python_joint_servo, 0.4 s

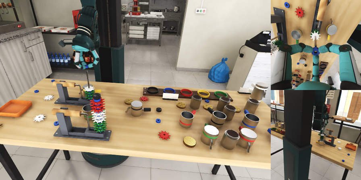R joints -33 2 134 -22 -101 -155, 363 138 216, -1 0 -100, -100 5 1, 18, tips 0 -18 135, 15 9 135, -15 8 136. Torso joints 839. Base. Camera 967 594 521, -82 -27 -51, -33 94 3
arm.servo_j([-0.582, 0.038, 2.333, -0.391, -1.764, -2.711])
arm.gripper.move(0.018)
arm.move_thumb(0.000, -0.018, 0.135)
arm.move_index(0.015, 0.009, 0.135)
arm.move_middle(-0.015, 0.008, 0.136)
torso.move(0.839)
base.move(0.000, 0.000, 0.000)

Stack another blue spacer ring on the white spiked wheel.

arm.servo_j([-0.582, -0.029, 2.247, -0.384, -1.619, -2.651])
arm.gripper.move(0.004)
arm.move_thumb(0.000, -0.015, 0.134)
arm.move_index(0.010, 0.006, 0.132)
arm.move_middle(-0.009, 0.005, 0.132)
